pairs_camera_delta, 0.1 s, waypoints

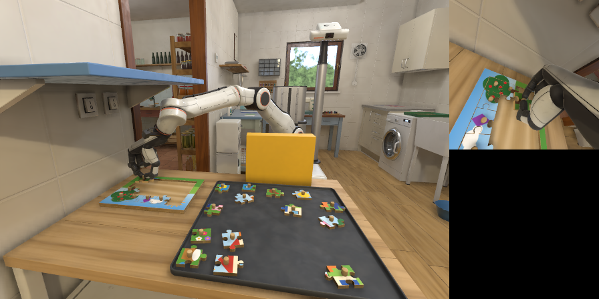R -305 110 845, -2 96 28, -89 -14 42, 0, tips 24 52 154, 26 79 156, 9 64 89, -14 60 79, -31 59 72. Base. Camera 377, -1 -97 -26

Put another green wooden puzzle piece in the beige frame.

position x=-39 y=+4 z=+27 rotation rx=+0.3 ry=+2.5 rz=+1.1 thumb thumb_x=+1 thumb_y=+6 thumb_z=-2 index index_x=+1 index_y=-6 index_z=-3 middle middle_x=+0 middle_y=-1 middle_z=+1 ring ring_x=+0 ring_y=+0 ring_z=+0 little little_x=+1 little_y=+0 little_z=+1 | base forward=+0 left=+1 turn_left=+0.0
